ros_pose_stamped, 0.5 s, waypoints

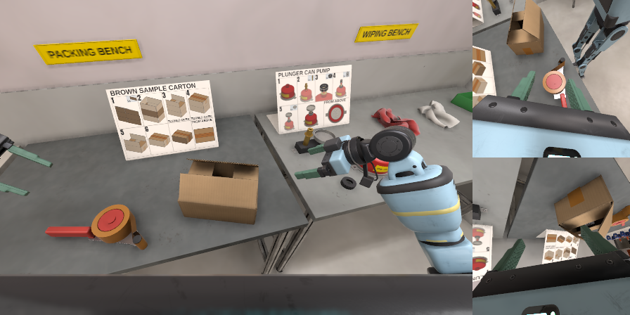R 473 -214 191, 39 59 -70, -83 55 0, 110. L 352 459 271, -2 -74 -68, -91 29 -29, 61. Base. Head 0 45. Camera 90 0 596, 71 0 -71, 0 -100 0
right_pose: {position: {x: 0.4730, y: -0.2138, z: 0.1912}, orientation: {x: -0.438, y: 0.813, z: 0.181, w: 0.339}}
right_gripper: {position: 0.1096}
left_pose: {position: {x: 0.3520, y: 0.4587, z: 0.2712}, orientation: {x: 0.496, y: -0.769, z: 0.333, w: 0.227}}
left_gripper: {position: 0.0610}
base: {forward: 0.0000, left: 0.0000, turn_left: 0.000}
head: {pan: 0.000, tilt: 0.786}

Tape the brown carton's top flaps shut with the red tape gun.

right_pose: {position: {x: 0.4729, y: -0.2138, z: 0.1910}, orientation: {x: -0.438, y: 0.813, z: 0.181, w: 0.339}}
left_pose: {position: {x: 0.3357, y: 0.5275, z: 0.2317}, orientation: {x: 0.630, y: -0.637, z: 0.311, w: 0.316}}
base: {forward: -0.0001, left: 0.0000, turn_left: 0.000}
head: {pan: 0.000, tilt: 0.784}
